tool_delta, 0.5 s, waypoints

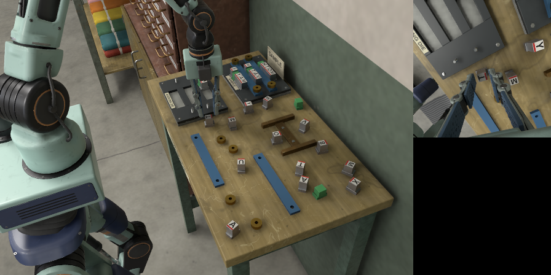R -60 701 881, 0 100 0, 99 0 11, 30. Base. Camera 1622, -6 68 73, 100 9 0

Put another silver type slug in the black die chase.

R500499515500500500500 B500500500
